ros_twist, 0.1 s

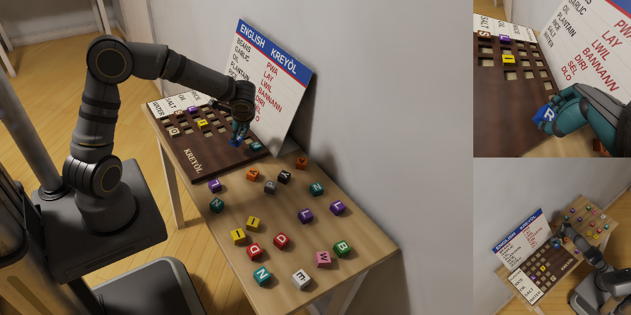R 468 57 87, -28 1 -96, 79 58 -22, 26, tips 13 21 105, 17 59 105, 3 59 105. Base. Camera 102 -632 755, 34 64 -69, 88 -47 0

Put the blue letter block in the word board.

twist: {linear: {x: 0.016, y: 0.190, z: -0.001}, angular: {x: 0.11, y: 0.03, z: -0.66}}
gripper: {position: 0.011}
thumb: {thumb_x: 0.000, thumb_y: 0.000, thumb_z: 0.000}
index: {index_x: 0.000, index_y: 0.000, index_z: 0.000}
middle: {middle_x: 0.000, middle_y: 0.000, middle_z: 0.000}
cmd_vel: {linear: {x: 0.000, y: 0.000}, angular: {z: 0.00}}
